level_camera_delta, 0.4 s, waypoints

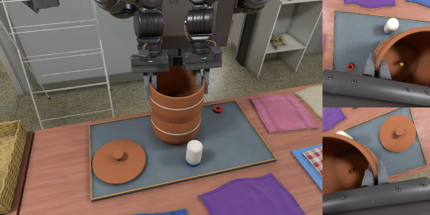R -36 487 601, 1 93 -36, -99 -3 -11, 9. L 131 486 617, 8 94 -33, -99 5 -11, 9. Base. Camera 1572, 0 67 74, 100 0 0

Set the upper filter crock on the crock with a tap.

R499503500500501501491 L500500501499501503491 B500500500
